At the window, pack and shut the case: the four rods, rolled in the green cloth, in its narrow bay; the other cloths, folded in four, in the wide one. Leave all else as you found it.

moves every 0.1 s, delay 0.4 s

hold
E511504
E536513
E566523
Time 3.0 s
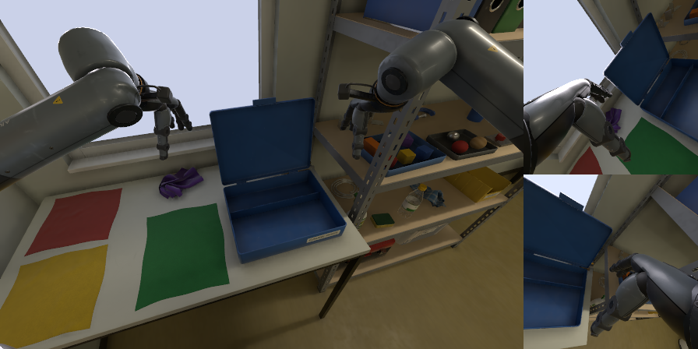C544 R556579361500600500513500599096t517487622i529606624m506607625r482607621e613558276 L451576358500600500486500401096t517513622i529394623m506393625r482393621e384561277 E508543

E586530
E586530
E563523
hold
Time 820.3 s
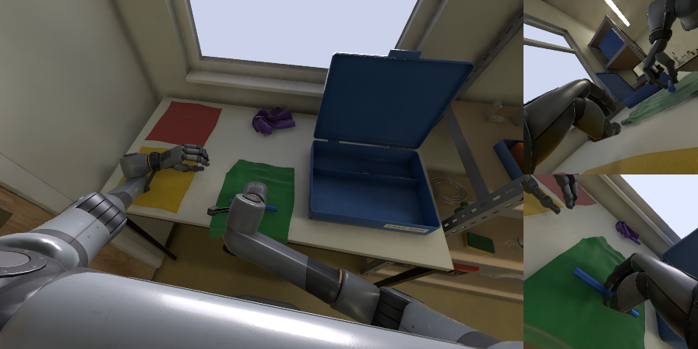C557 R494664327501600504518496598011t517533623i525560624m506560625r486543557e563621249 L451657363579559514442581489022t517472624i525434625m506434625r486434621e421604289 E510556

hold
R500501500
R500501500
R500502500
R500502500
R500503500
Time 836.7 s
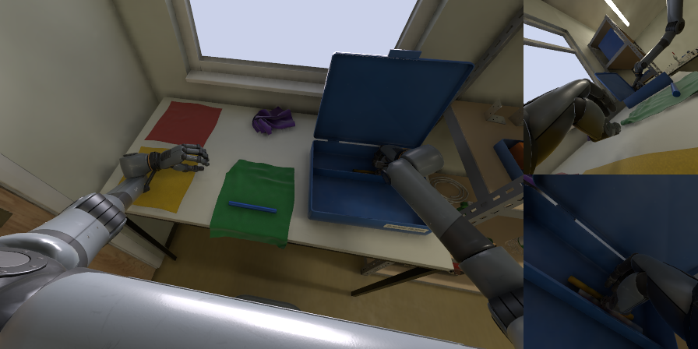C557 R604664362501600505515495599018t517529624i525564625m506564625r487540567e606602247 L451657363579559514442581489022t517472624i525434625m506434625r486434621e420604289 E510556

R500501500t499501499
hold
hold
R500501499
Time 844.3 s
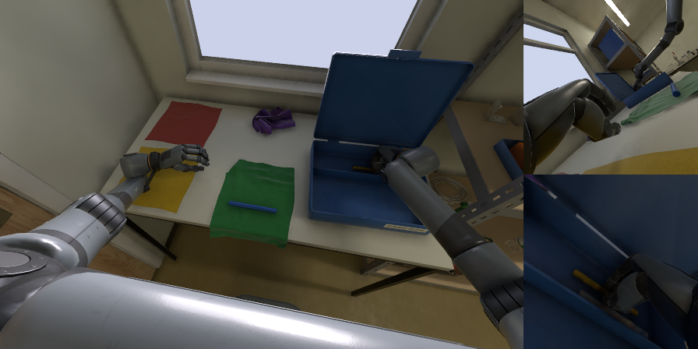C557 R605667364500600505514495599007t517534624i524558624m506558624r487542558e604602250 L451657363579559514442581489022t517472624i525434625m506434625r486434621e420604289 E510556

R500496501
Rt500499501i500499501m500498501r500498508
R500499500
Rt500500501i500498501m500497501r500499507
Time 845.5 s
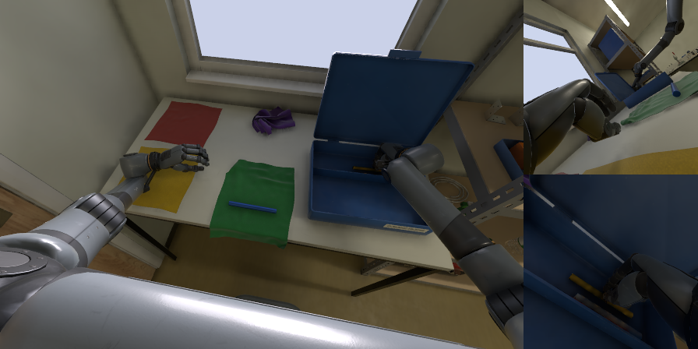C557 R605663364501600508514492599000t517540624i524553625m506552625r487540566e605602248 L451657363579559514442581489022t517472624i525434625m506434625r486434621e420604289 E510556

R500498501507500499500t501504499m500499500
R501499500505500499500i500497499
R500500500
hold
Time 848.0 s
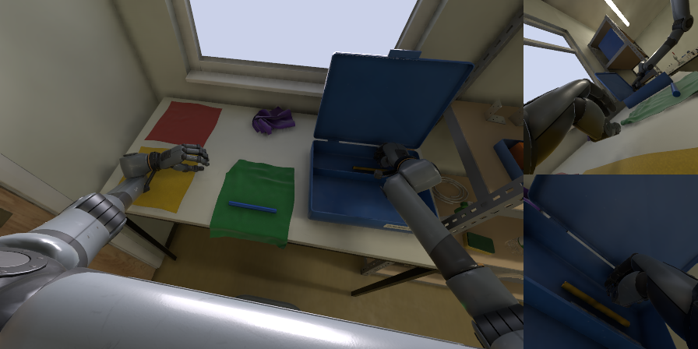C557 R605660367505595531514469594000t519553618i525565626m506560625r487541562e601608241 L451657363579559514442581489022t517472624i525434625m506434625r486434621e420604289 E510556

Rt501502499m500502500
Ri500502500
Rm500502500
Ri500502500
Rm500502500
Ri500502500
Rm500502500
Ri500502500
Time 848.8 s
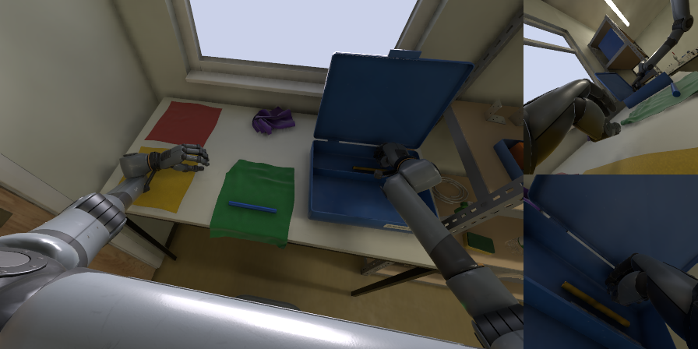C557 R605660367505595531514469594000t520556616i526570626m506564625r487541562e601608241 L451657363579559514442581489022t517472624i525434625m506434625r486434621e420604289 E510556

Rm500502500
Ri500502500
Rm500502500
Rt500500499i500503499m500503499
R500496499499499500500i500503499m500503499
R500492498497498500500i500503499m500504499
R499486496496495501500i500504499m500505500
R499482494494493501500i500504499m500505500
R499481493493489500500i500505500m500505501
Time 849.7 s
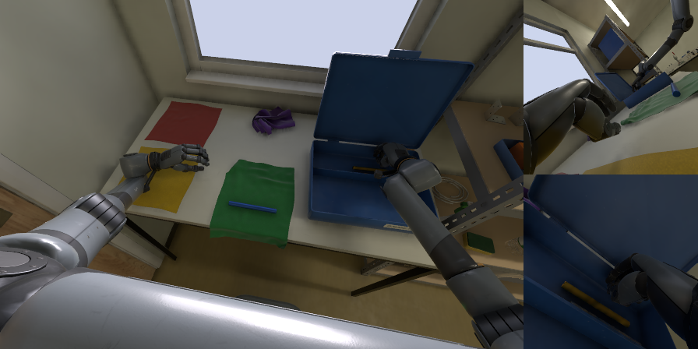C557 R605660366504595530513469594000t520557616i526574626m506569624r487541562e601608241 L451657363579559514442581489022t517472624i525434625m506434625r486434621e420604289 E510556

R499484492493485500500m500506500
R499488493494483500500m500505500
R499491494495483500500m500504500
R499493495496483500500
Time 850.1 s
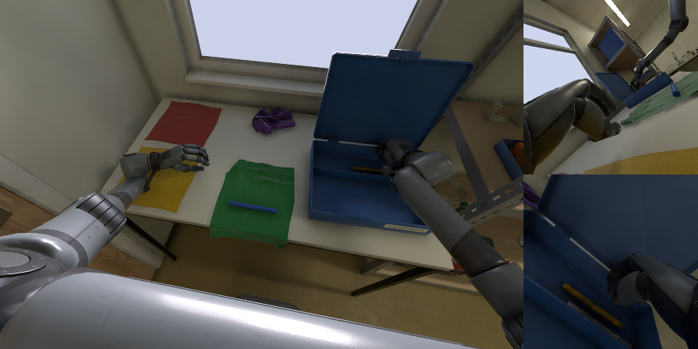C557 R605654364502597524506476597003t520557615i526578624m506574624r487541562e608602241 L451657363579559514442581489022t517472624i525434625m506434625r486434621e420604289 E510556

R500494495496482500500
R500495496497482500500
R500496497497482499500
R500497497497482499500
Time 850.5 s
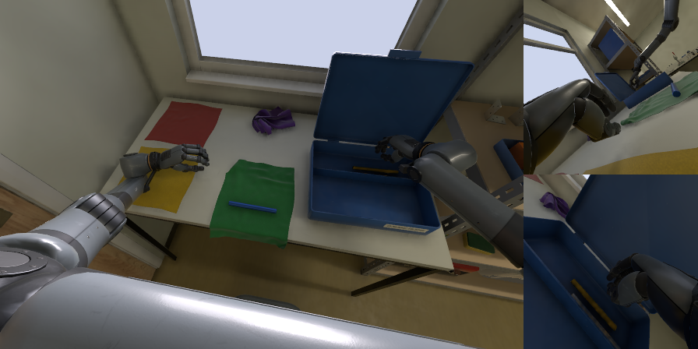C557 R604650361498599516481484597007t520556615i527581625m506580624r487541562e618588243 L451657363579559514442581489022t517472624i525434625m506434625r486434621e420604289 E510556

R499497498498482499500
R499498499498482499500
R499499500498482499500
R499499500498482498500
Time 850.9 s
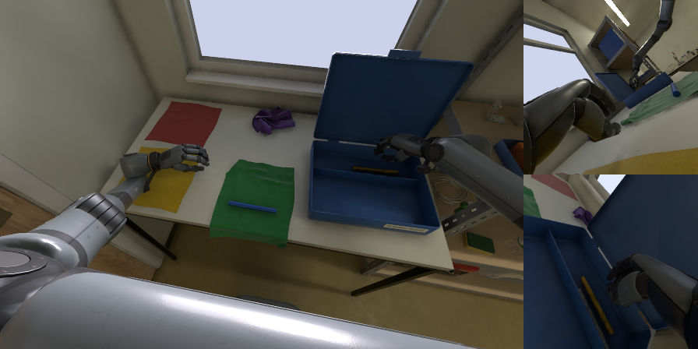C557 R604648359495599510456489589008t520556615i527581625m506581625r487541562e622578247 L451657363579559514442581489022t517472624i525434625m506434625r486434621e420604289 E510556

R500500500498482498500
R500500501498483498500
R499501500498483498500
R500501500499482498500
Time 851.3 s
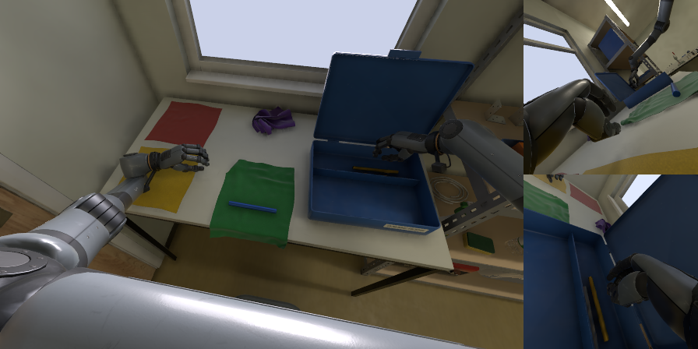C557 R604647358494600506433492574008t520556615i527581625m506581625r487541562e620578253 L451657363579559514442580489022t517472624i525434625m506434625r486434621e420604289 E510556

R500501500499482498500
R500501500499483498500
R499501500498483498500
R499501500499484498500
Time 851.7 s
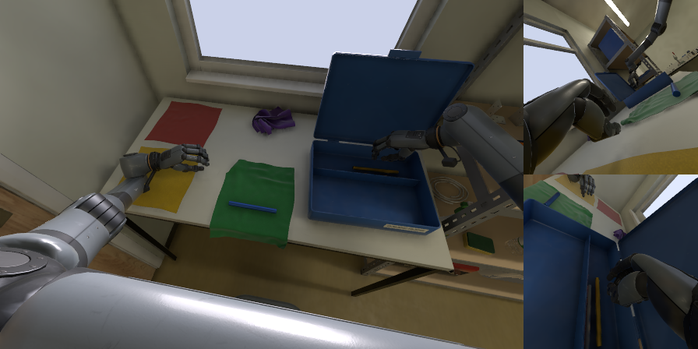C557 R604648358496600503416495554008t520556615i527581625m506581625r487541562e616579261 L451657363579559514442580489022t517472624i525434625m506434625r486434621e420604289 E510556

R499501500499486498500
R500502500499489498500
R500501500500492499500
hold
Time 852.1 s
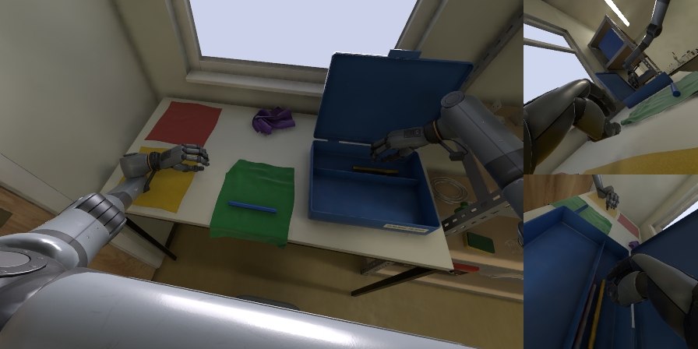C557 R604648358498600501405498530008t520556615i527581625m506581625r487541562e610578270 L451657363579559514442580489022t517472624i525434625m506434625r486434621e420604289 E510556

hold
R500500500
hold
Rt498494504i501506500m500495500r500498500
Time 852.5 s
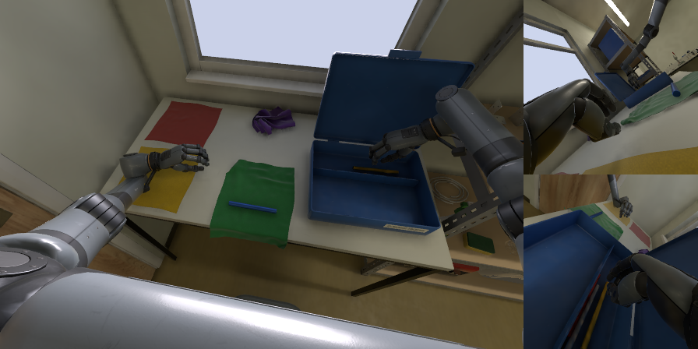C557 R604649358499600500401499516008t520556615i527581625m506581625r487541562e605577277 L451657363579559514442580489022t517472624i525434625m506434625r486434621e420604289 E510556

Rt496485506i500503500m500497501
Rt497487505i501507500m500493499r500498500
Rt497487504i501507499m500493498r500498501
Rt497483504m500493498
Rt497483504i501507499m500493498
Rt497483503i501507499m500493498r500498501
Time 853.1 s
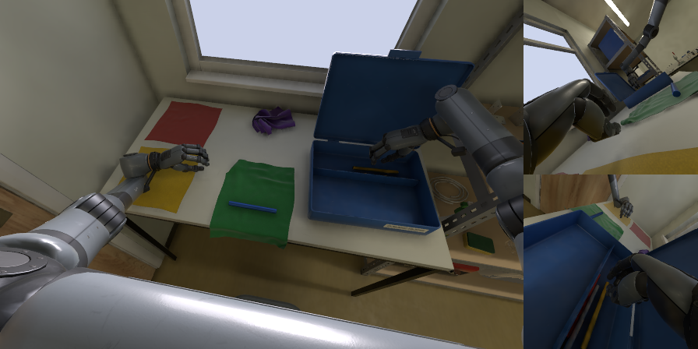C557 R604649358500600500401500516013t519551618i527585625m506578625r487540562e605577277 L451657363579559514442581489022t517472624i525434625m506434625r486434621e420604289 E510556

Rt497483502i501507499m500493498
Rt497483501i501507499m500494498
Rt497483499i501507498m500494497r500499501
Rt497483498i501507498m500494497r500499502
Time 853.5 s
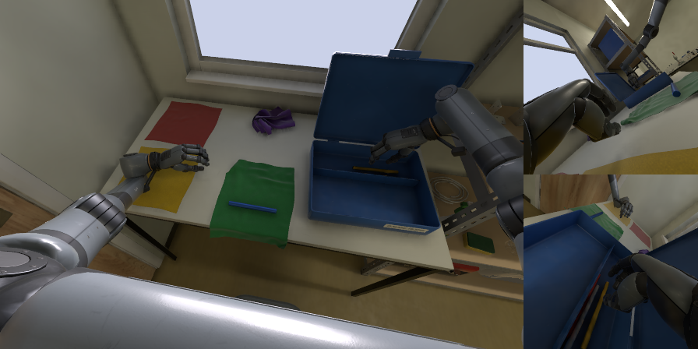C557 R604649358500600500401500516032t515532624i528592624m506570623r487538563e605577277 L451657363579559514442581489022t517472624i525434625m506434625r486434621e420604289 E510556

Rt497483497i501507498m500494497
Rt497483497i501507498m500494497r500499502
Rt498483496i501507498m500494497r500499501
Rt498485495i501507497m500494496r500499501
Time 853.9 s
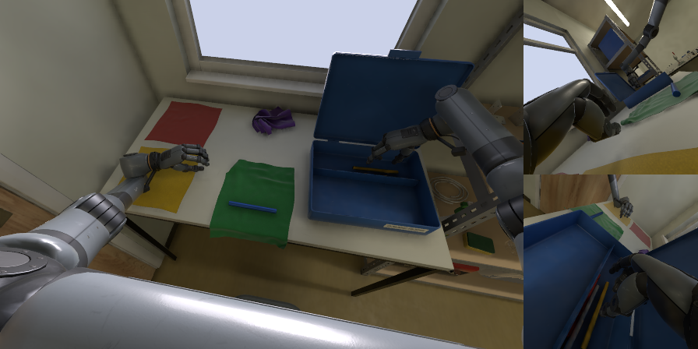C557 R604649358500600500401500516052t511512626i529601623m506562620r487536564e605577277 L451657363579559514442581489022t517472624i525434625m506434625r486434621e420604289 E510556

Rt498486494i501507497m500494496r500499501
Rt498488495i501507497m500495496r500499501
Rt499490495i501507497m500495496r500499501
Rt499493496i501506497m500495496
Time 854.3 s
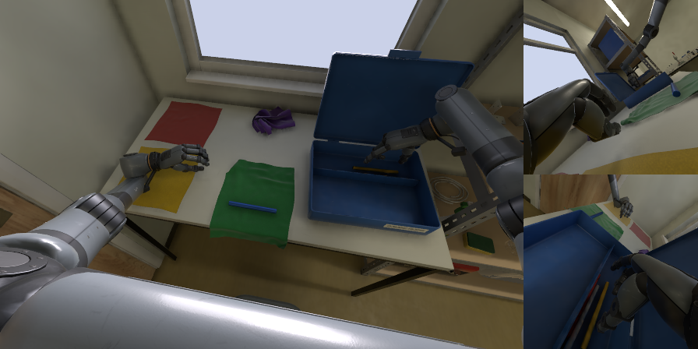C557 R604649358500600500401500516074t508491622i530610620m506554616r487535566e605577277 L451657363579559514442581489022t517472624i525434625m506434625r486434621e420604289 E510556

Rt499494497i501506497m500495496
Rt500495497i501506496m500495496
Ri501506496m500495496
Ri501505497m500496496
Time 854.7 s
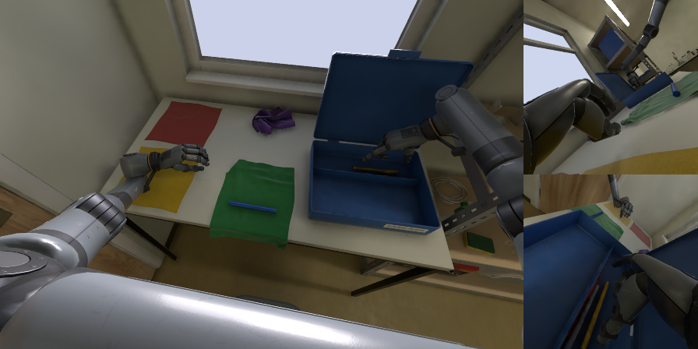C557 R604649358500600500401500516086t506480618i530619616m506548611r488534567e605577277 L451657363579559514442581489022t517472624i525434625m506434625r486434621e420604289 E510556

Ri501506496m500496495
Rm500496495
Rm500496495
Ri500502498m500496495
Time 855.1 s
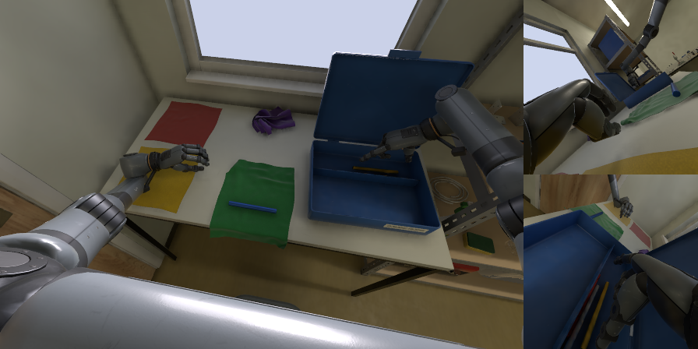C557 R604649358500600500401500516093t506474614i531626612m506541606r488533568e605577277 L451657363579559514442581489022t517472624i525434625m506434625r486434621e420604289 E510556

Ri500502498m500496495
Ri500502498m500497496
Rt501498499m500501501r500500501
Rt504496498m500521516r500503513
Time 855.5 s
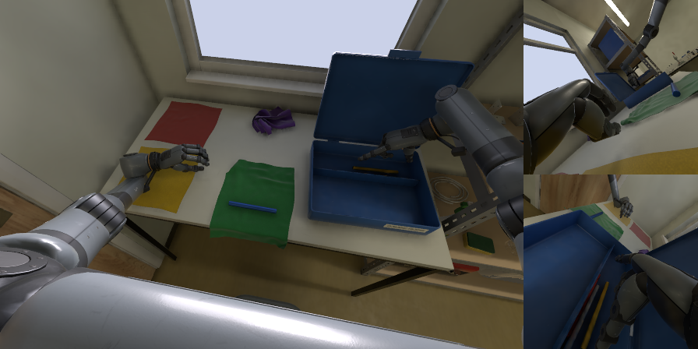C557 R604649358500600500401500516095t506472613i532632608m506536600r488533568e605577277 L451657363579559514442581489022t517472624i525434625m506434625r486434621e420604289 E510556

Rt508493495i500500498m500556524r498526540
Rt509493494i500498499m500582513r495571545
Rt507495495i500498498m500577496r492592522
Rt504497497m500543490
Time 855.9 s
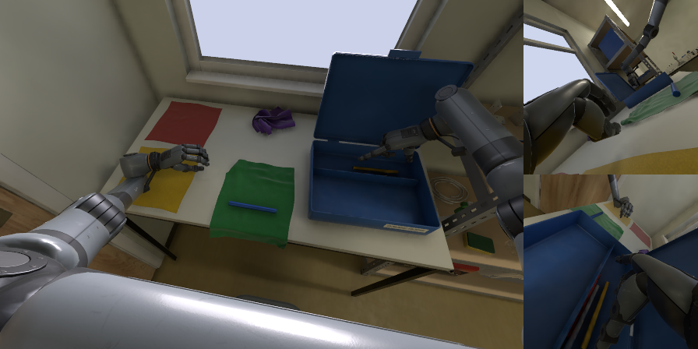C557 R604649358500600500401500516093t506472613i532631609m506533596r488533568e605577277 L451657363579559514442581489022t517472624i525434625m506434625r486434621e420604289 E510556

Rm500516494
Rm500507496r499511494
Ri500498503m500498503r500498503
Ri501505496m500498503r500500501
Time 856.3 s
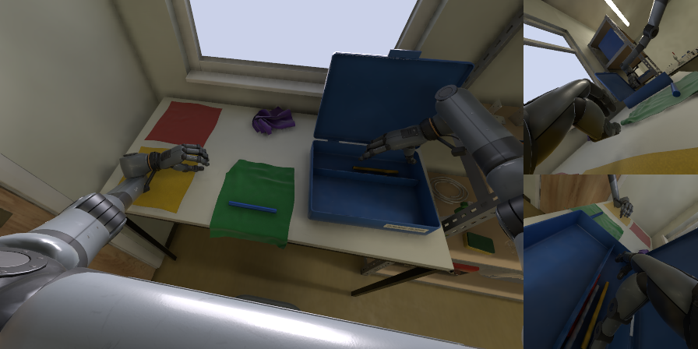C557 R604649358500600500401500516096t514465608i532630608m506598620r485575616e605577277 L451657363579559514442581489022t517472624i525434625m506434625r486434621e420604289 E510556

Rm500498503r500501501
Rm500499502r500503498
Ri500504497m500501501r500503499
Ri500502499r500503499
